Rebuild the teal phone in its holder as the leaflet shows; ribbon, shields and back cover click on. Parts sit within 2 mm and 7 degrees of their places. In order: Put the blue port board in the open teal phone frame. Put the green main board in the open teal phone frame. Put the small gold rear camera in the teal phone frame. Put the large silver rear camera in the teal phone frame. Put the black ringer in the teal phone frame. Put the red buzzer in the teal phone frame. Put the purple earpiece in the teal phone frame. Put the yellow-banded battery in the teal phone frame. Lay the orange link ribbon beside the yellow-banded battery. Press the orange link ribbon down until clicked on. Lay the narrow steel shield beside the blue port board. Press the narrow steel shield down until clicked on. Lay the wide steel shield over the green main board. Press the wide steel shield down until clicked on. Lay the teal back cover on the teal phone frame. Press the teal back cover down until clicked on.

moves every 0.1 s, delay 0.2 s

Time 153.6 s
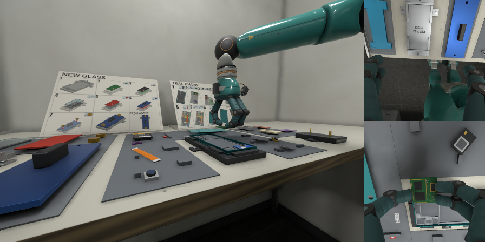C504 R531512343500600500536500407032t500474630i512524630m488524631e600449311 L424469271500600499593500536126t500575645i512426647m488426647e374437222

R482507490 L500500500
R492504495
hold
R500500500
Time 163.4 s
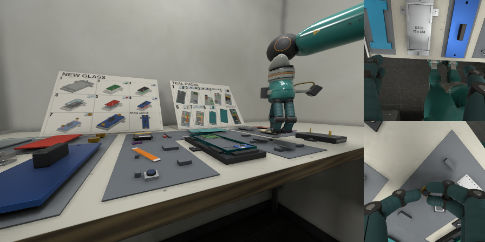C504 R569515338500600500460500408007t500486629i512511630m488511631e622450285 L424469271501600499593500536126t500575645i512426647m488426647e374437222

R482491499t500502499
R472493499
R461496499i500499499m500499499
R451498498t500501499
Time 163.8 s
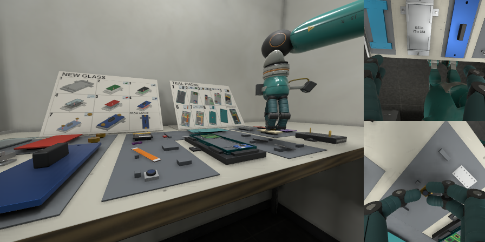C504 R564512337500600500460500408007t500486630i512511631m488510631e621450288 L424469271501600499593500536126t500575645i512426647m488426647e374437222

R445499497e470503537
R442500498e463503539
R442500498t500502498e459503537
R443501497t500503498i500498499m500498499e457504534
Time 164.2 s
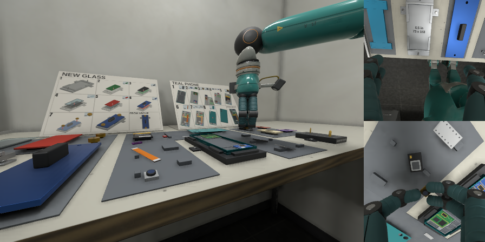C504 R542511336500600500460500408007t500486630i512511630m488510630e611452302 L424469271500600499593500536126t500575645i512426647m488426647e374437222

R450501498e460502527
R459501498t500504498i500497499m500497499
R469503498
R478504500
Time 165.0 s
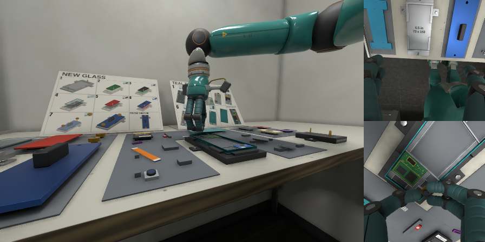C504 R511513335500600500460500408007t500487629i512511631m488511631e584454321 L424469271501600499593500536126t500575645i512426647m488426647e374437222

hold
R501504500500502500500
R501508500500504500500
R501509500500504500500
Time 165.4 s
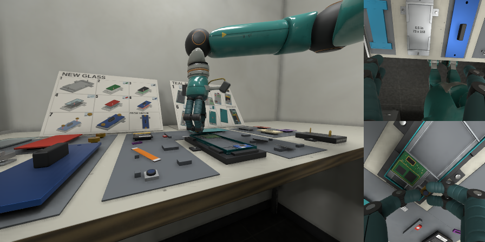C504 R511514335500600500459500409007t500486629i512511631m488511631e584454321 L424469271501600499593500536126t500575645i512426647m488426647e374437222

R500507500m500499499
R500504500
hold
hold
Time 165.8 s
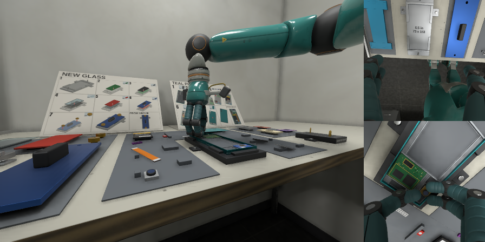C504 R511517335500600500455500411007t500486629i512511631m488511631e584455321 L424469271501600499593500536126t500575645i512426647m488426647e374437222

Rt500501499i500499499
hold
Rt500499500i500501500m500501500
Rt500498500i500503500m500503500
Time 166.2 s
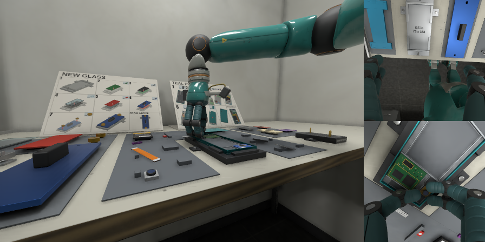C504 R511517335500600500455500411007t500486629i512511631m488511631e584455321 L424469271501600499593500536126t500575645i512426647m488426647e374437222

Rt500496500i500504500m500504500
Rt500496500i500506500m500506500
hold
Ri500503500m500503500
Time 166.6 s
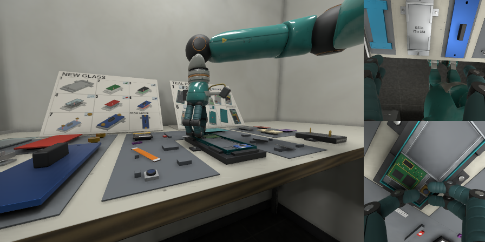C504 R511517335500600500455500411012t500484629i512513630m488513630e584455321 L424469271501600499593500536126t500575645i512426647m488426647e374437222

hold
R500497500
R500492500
R500489500
R500490500
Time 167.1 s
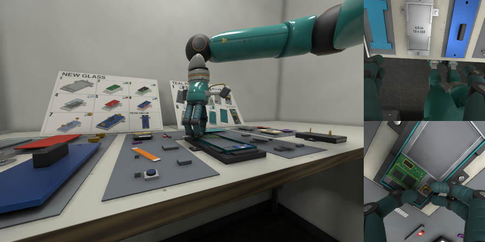C504 R511516335500600500455500411018t500482629i512517631m488517631e584455321 L424469271501600499593500536126t500575645i512426647m488426647e374437222

R500494500
hold
hold
hold
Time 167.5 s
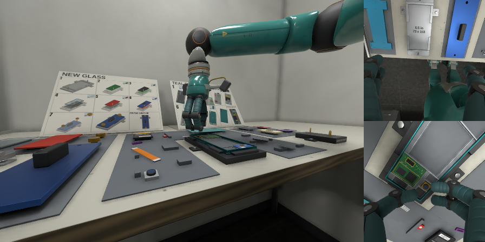C504 R511513335500600500455500411018t500482629i512517631m488517631e584454321 L424469271501600499593500536126t500575645i512426647m488426647e374437222

R496498492500498500500t500497500i500503500m500503500
R492496484500494500500
R487496474500489500500i500503500m500503500
R483498465500483500500
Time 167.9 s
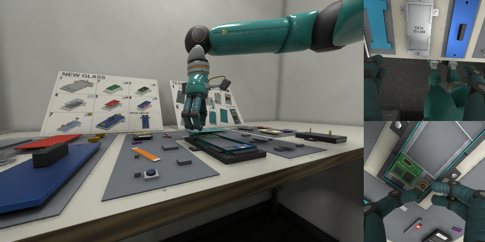C504 R510512333500600500457500410020t500481629i512518631m488518631e584454321 L424469271501600499593500536126t500575645i512426647m488426647e374437222

R479499456500476500500
R476500450499470500500e471495507
R474500447499467500500
R475500448499468500500
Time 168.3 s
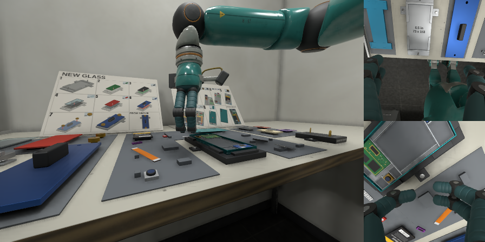C504 R502511317500600500485500401024t500479629i512520631m488520631e578453323 L424469271500600499593500536126t500575645i512426647m488426647e374437222

R479501455500474500500
R482502462500481500500
R487504472499488500500
R491505482499493500500
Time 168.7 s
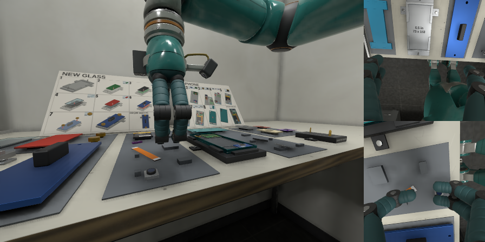C504 R492511296501600501527501404024t500479629i512520631m488520631e562451326 L424469271501600499593500536126t500575645i512426647m488426647e374437222

R496504492499496501500
hold
hold
R500500500
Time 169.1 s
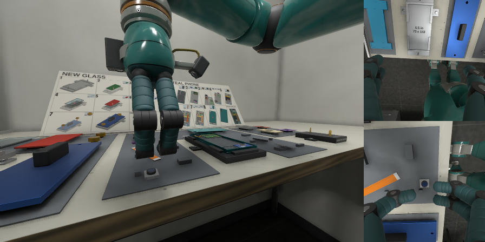C504 R489513289500600500537500407024t500479629i512520631m488520631e553452326 L424469271501600499593500536126t500575645i512426647m488426647e374437222

R500502500
R500510500
R500518500
R500519500
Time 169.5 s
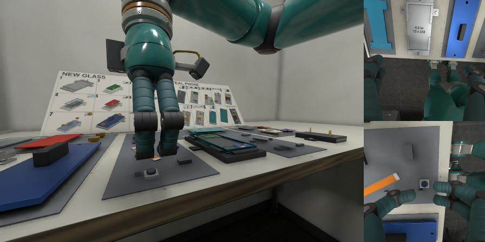C504 R489513289500600500537500407024t500479629i512520631m488520631e554452326 L424469271501600499593500536126t500575645i512426647m488426647e374437222

R500515500
R500509500
hold
hold
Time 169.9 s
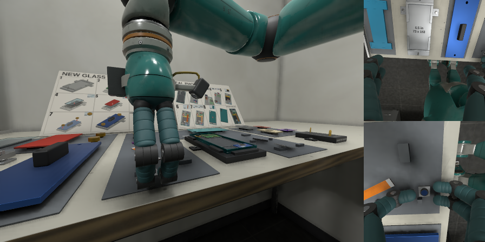C504 R489521289500600500537500407024t500479629i512520631m488520631e553457327 L424469271501600499593500536126t500575645i512426647m488426647e374437222

Rt500505500i500496500m500496500
Rt500506500i500495500m500495500
Ri500495500m500495500
Rt500503500i500495500m500495500
Rt500502500i500496500m500496500
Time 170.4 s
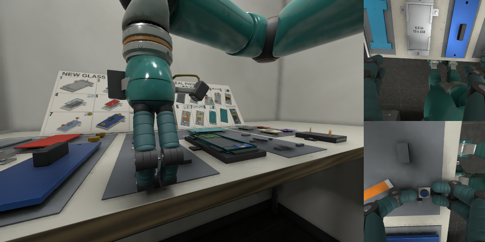C504 R489521289500600500537500407018t500482629i512518631m488518631e553457327 L424469271501600499593500536126t500575645i512426647m488426647e374437222

Rt500499499i500499499m500499499
R500499500t500501498i500498498m500498498
R500495500t500502498
R500490500t500504499i500497499m500496499
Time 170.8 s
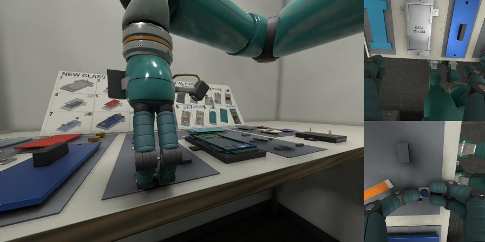C504 R489521289500600500537500407012t500485629i512514631m488514631e553457327 L424469271501600499593500536126t500575645i512426647m488426647e374437222

R500486500t500505498i500496499
R499484500m500496499
R500489500t500506497i500495498m500495498
Ri500494498m500494498
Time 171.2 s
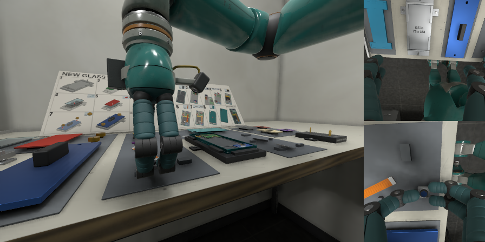C504 R489517289500600500537500407012t500484629i512514630m488514630e553455327 L424469271501600499593500536126t500575645i512426647m488426647e374437222

hold
hold
R502496507
R505491515e513494498
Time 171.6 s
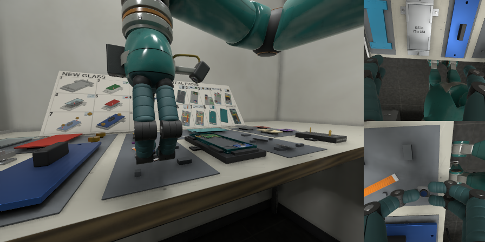C504 R489514289500600500537500407012t500484630i512513631m488513631e554454327 L424469271501600499593500536126t500575645i512426647m488426647e374437222

R511491527e524494497
R515495537
R520498548500501500500
R523499556i500495497m500495497
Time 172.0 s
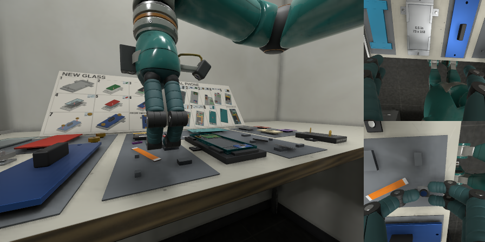C504 R491512296500600500537500407012t500484630i512513631m488513631e560452326 L424469271501600499593500536126t500575645i512426647m488426647e374437222

R524500559
R523500557
R520501550501500499500
R517502541
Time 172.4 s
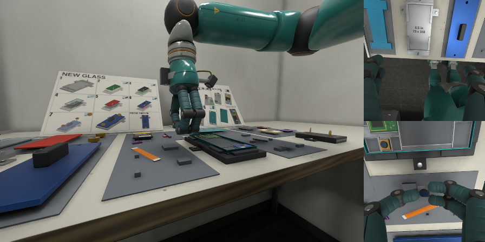C504 R501511318500600499536499407012t500484630i512513631m488513631e575455324 L424469271501600499593500536126t500575645i512426647m488426647e374437222

R512504529
R508505520
R504504510
R501501503
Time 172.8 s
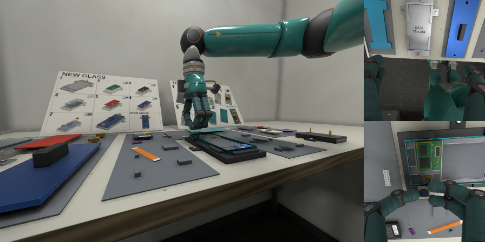C504 R508512336500600499536499407012t500484630i512513631m488513631e581457323 L424469271501600499593500536126t500575645i512426647m488426647e374437222

hold
hold
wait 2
R500505500e502498499
R500509499500501500500
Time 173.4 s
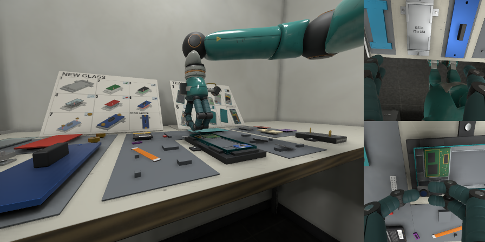C504 R509513339501600500536500407012t500484630i512513631m488513631e581457322 L424469271501600499593500536126t500575645i512426647m488426647e374437222

R500510499
R500508500
R500505500
hold
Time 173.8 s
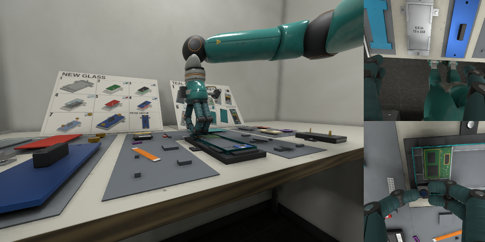C504 R509516339501600500535500406012t500484630i512513631m488513631e582457323 L424469271501600499593500536126t500575645i512426647m488426647e374437222

hold
Rt500505497i500497498m500496498
Rt500502499i500499499m500499499
Rt500499500i500501500m500501500
Rt500497500i500502500m500502500
Rt500496500i500504500m500504500
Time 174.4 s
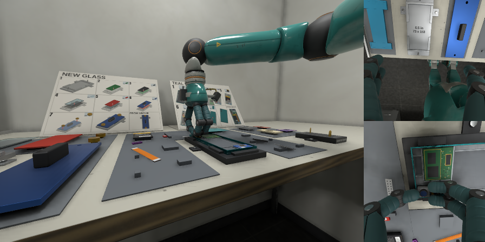C504 R509517339501600500535500406012t500484630i512513631m488513631e582458323 L424469271501600499593500536126t500575645i512426647m488426647e374437222

Rt500496500
hold
Rt500498500
Rt500500501
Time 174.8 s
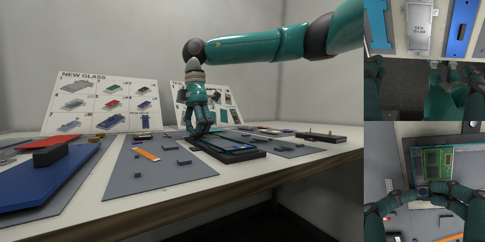C504 R509517339501600500535500406019t500481629i512517631m488516631e582458323 L424469271501600499593500536126t500575645i512426647m488426647e374437222

R500496500t500501500
R500492500t500501500
R500489501i500501500m500501500
R500490500
R500494500
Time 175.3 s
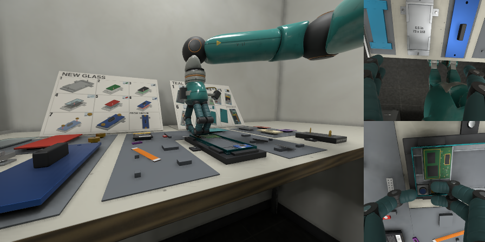C504 R509516339501600500535500406020t500480630i512517631m488517630e582457322 L424469271501600499593500536126t500575645i512426647m488426647e374437222

Rt500501500
R500499500
hold
R501499500500499500500t500496500i500504500m500504500
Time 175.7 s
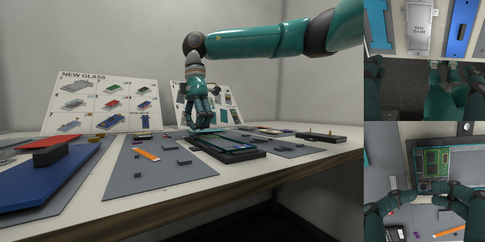C504 R509513339501600500535500406020t500481630i512518631m488518631e582456322 L424469271501600499593500536126t500575645i512426647m488426647e374437222

R508498500499495500500t500495500i500505500m500505500
R518497499498489500500
R529497498498478499500
R538498497497469498500
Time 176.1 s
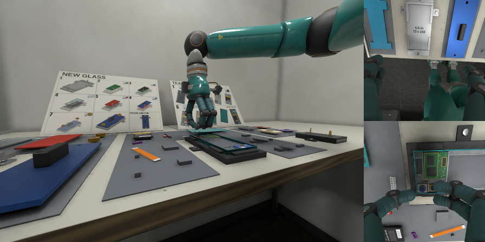C504 R511512339501600499540499408027t500477630i512521631m488521631e583456322 L424469271501600499593500536126t500575645i512426647m488426647e374437222

R541499497496462497500
R541499498496459496500
R541500497497458495500
R541500497498458495500e524495482
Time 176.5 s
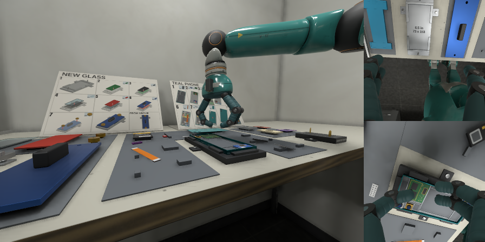C504 R527511338505600496578494437029t500476630i512523631m488523631e594456317 L424469271501600499593500536126t500575645i512426647m488426647e374437222

R541501497498460496500e525493479
R539501497498465496500
R531503497499475497500
R522503498500484498500
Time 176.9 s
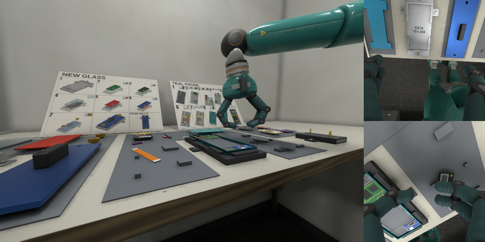C504 R545512337513599499599487491029t500476630i512523631m488523631e605454308 L424469271501600499593500536126t500575645i512426647m488426647e374437222

R511502499
hold
R500500500500500500500
hold
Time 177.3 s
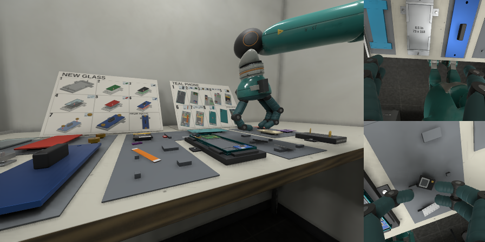C504 R553513336516599501598484511029t500476630i512523631m488523631e611453302 L424469271501600499593500536126t500575645i512426647m488426647e374437222

R500500500500501500500
R500500501500510500500
R500500501500521501500
R501500501501532503500
R502500500501540503500
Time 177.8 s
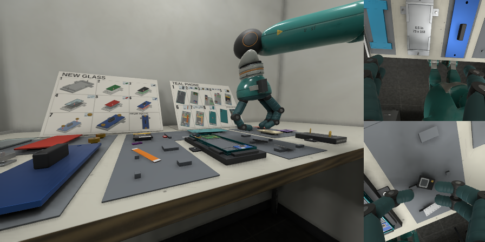C504 R553513336515599500599485501029t500476630i512523631m488523631e611453302 L424469271501600499593500536126t500575645i512426647m488426647e374437222

R502499500501543503500
R502500500502544503500
R502500500503545502500
R502500500503545502500
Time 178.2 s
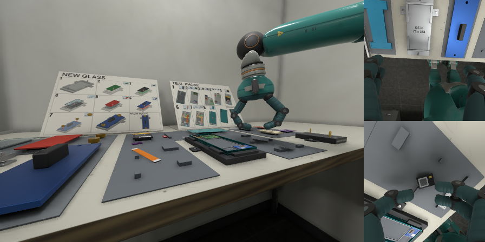C504 R554512336509599494584489446029t500476630i512523631m488523631e612453301 L424469271501600499593500536126t500575645i512426647m488426647e374437222

R501499500503545502500
R501499500503545501500
R501500499504545501500
R501500499504543500500
